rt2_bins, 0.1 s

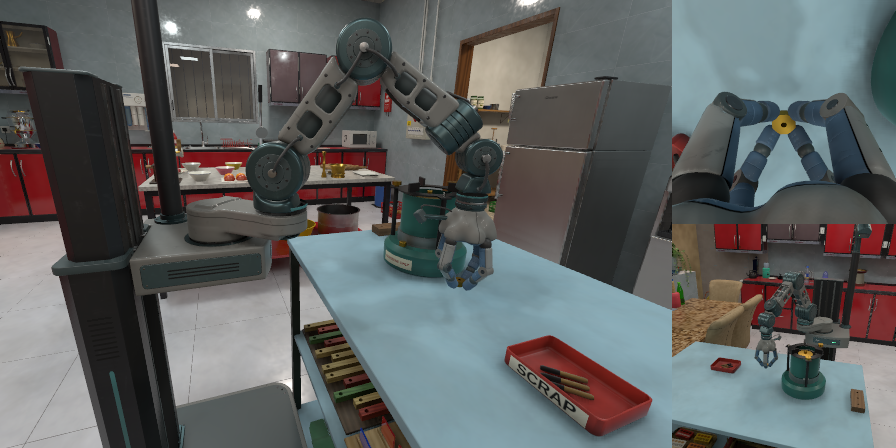R 543 -263 65, 0 0 -100, 98 21 0, 21, tips 0 -20 156, 20 0 157, 0 20 157, -20 0 157. Base. Camera 72 -758 374, 33 90 -29, 94 -34 2

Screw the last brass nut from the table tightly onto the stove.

0 129 132 146 128 128 167 246 128 128 128 128 128 128 128 128 128 128 128 128 128 128 128
